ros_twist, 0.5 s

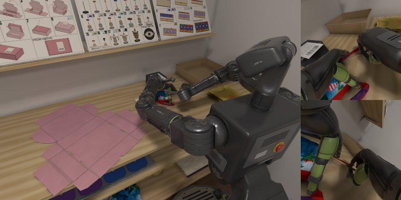R 580 -101 784, 37 -33 -86, 67 -54 50, 0, tips 17 37 107, 19 52 108, 6 45 63, -10 43 56, -22 42 51. L 602 -33 765, -27 -32 -91, -70 71 -4, 96, tips 16 10 124, 22 -116 120, 2 -111 123, -16 -134 108, -36 -120 89. Base. Camera -291 546 1466, 75 -34 -57, -40 -91 2

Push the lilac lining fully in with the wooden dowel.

right_twist: {linear: {x: 0.001, y: 0.001, z: 0.000}, angular: {x: 0.00, y: 0.00, z: 0.00}}
right_gripper: {position: 0.000}
right_thumb: {thumb_x: 0.000, thumb_y: 0.000, thumb_z: 0.000}
right_index: {index_x: 0.000, index_y: 0.000, index_z: 0.000}
right_middle: {middle_x: 0.000, middle_y: 0.000, middle_z: 0.000}
right_ring: {ring_x: 0.000, ring_y: 0.000, ring_z: 0.000}
right_little: {little_x: 0.000, little_y: 0.000, little_z: 0.000}
left_twist: {linear: {x: 0.000, y: 0.001, z: 0.000}, angular: {x: 0.00, y: 0.00, z: 0.00}}
left_gripper: {position: 0.093}
left_thumb: {thumb_x: 0.000, thumb_y: 0.000, thumb_z: 0.000}
left_index: {index_x: 0.000, index_y: 0.000, index_z: 0.000}
left_middle: {middle_x: 0.019, middle_y: 0.011, middle_z: 0.012}
left_ring: {ring_x: 0.000, ring_y: 0.000, ring_z: 0.000}
left_little: {little_x: 0.000, little_y: 0.000, little_z: 0.000}
cmd_vel: {linear: {x: 0.000, y: 0.000}, angular: {z: 0.000}}
